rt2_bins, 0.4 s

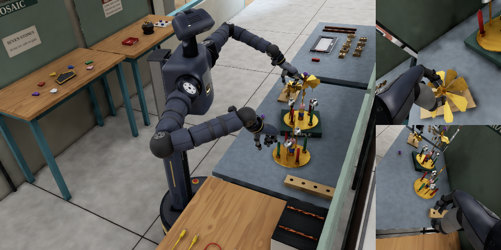R 420 -319 224, 0 0 -100, 64 77 0, 23, tips 15 27 125, 23 66 126, 6 65 125, -10 41 65, -22 39 59. L 498 416 102, 0 0 -100, -100 2 0, 30, tips 15 -24 124, 24 -69 125, 6 -70 126, -10 -40 66, -22 -39 59. Base. Camera 503 -1385 1103, -28 76 -58, 96 27 -11

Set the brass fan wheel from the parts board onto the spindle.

0 128 128 128 128 128 128 193 128 128 128 128 128 128 128 128 128 128 128 128 128 128 128 128 128 126 127 128 128 192 128 124 128 128 132 128 128 132 128 128 128 128 128 128 128 128 128 128
